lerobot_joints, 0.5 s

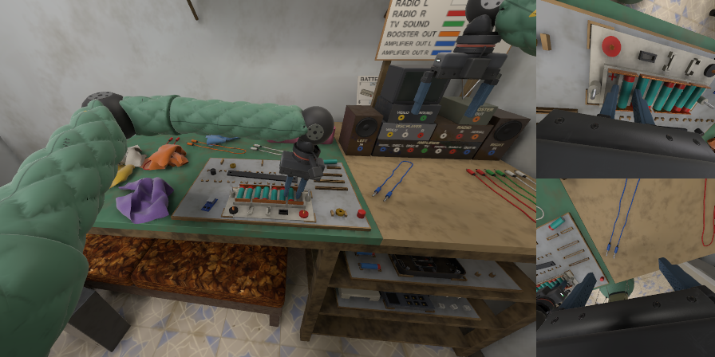R joints 100 52 -70 102 -78 115 -126, 727 -307 1087, 0 0 -100, 0 -100 0, 110. L joints 99 33 -92 120 98 -99 -85, 607 41 861, -2 18 -98, -13 98 18, 25. Torso joints 454. Base. Camera 148 16 1231, 80 17 -57, 21 -98 0
{"right_j1.pos": 100.1, "right_j2.pos": 51.7, "right_j3.pos": -70.1, "right_j4.pos": 101.9, "right_j5.pos": -77.6, "right_j6.pos": 115.4, "right_j7.pos": -126.0, "right_grip.pos": 100, "left_j1.pos": 99.2, "left_j2.pos": 32.5, "left_j3.pos": -92.1, "left_j4.pos": 120.0, "left_j5.pos": 98.2, "left_j6.pos": -98.9, "left_j7.pos": -85.4, "left_grip.pos": 23, "t1.pos": 454.4, "forward.pos": 0.0, "left.pos": 0.0, "turn_left.pos": 0.0}

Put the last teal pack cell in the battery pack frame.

{"right_j1.pos": 100.1, "right_j2.pos": 51.8, "right_j3.pos": -70.1, "right_j4.pos": 101.9, "right_j5.pos": -77.6, "right_j6.pos": 115.4, "right_j7.pos": -126.0, "right_grip.pos": 100, "left_j1.pos": 101.0, "left_j2.pos": 31.8, "left_j3.pos": -90.4, "left_j4.pos": 117.6, "left_j5.pos": 100.9, "left_j6.pos": -100.5, "left_j7.pos": -82.3, "left_grip.pos": 24, "t1.pos": 454.3, "forward.pos": 0.0, "left.pos": 0.0, "turn_left.pos": 0.0}
